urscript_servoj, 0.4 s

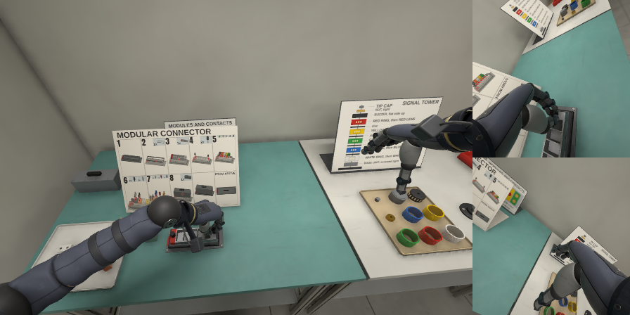R joints 19 123 -17 132 93 -43 41, 408 -364 337, 0 0 -100, 100 0 0, 96, tips 15 -12 123, 21 106 124, 4 106 125, -13 107 122, -28 104 102. L joints 36 34 -60 113 43 -63 8, 444 34 59, 0 0 -100, -56 83 0, 5, tips 16 -37 124, 23 -57 125, 6 -56 124, -10 -42 56, -22 -42 51. Torso joints 737. Base. Head -6 43. Camera 132 -9 654, 73 -7 -68, -10 -99 0
servoj([0.3389, 2.1504, -0.2898, 2.3115, 1.6229, -0.7453, 0.7241]) # right
rq_move(0) # right
set_thumb([0.015, -0.012, 0.123]) # right
set_index([0.021, 0.106, 0.124]) # right
set_middle([0.004, 0.106, 0.125]) # right
set_ring([-0.013, 0.107, 0.122]) # right
set_little([-0.028, 0.104, 0.102]) # right
servoj([0.6349, 0.5971, -1.0525, 1.9706, 0.7544, -1.1012, 0.1469]) # left
rq_move(242) # left
set_thumb([0.016, -0.037, 0.124]) # left
set_index([0.023, -0.057, 0.125]) # left
set_middle([0.006, -0.056, 0.124]) # left
set_ring([-0.010, -0.042, 0.056]) # left
set_little([-0.022, -0.042, 0.051]) # left
set_torso([0.737])
set_base([0.000, 0.000, 0.0000])
set_head([-0.1020, 0.7479])

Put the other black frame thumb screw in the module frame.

servoj([0.3407, 2.1499, -0.2939, 2.3115, 1.6221, -0.7437, 0.7226]) # right
servoj([0.9212, 0.5671, -1.2540, 1.6659, 1.5125, -1.1107, -0.8789]) # left
rq_move(255) # left
set_thumb([0.016, -0.050, 0.119]) # left
set_index([0.022, -0.050, 0.122]) # left
set_middle([0.006, -0.050, 0.122]) # left
set_little([-0.021, -0.042, 0.051]) # left
set_base([0.000, 0.000, 0.0004])
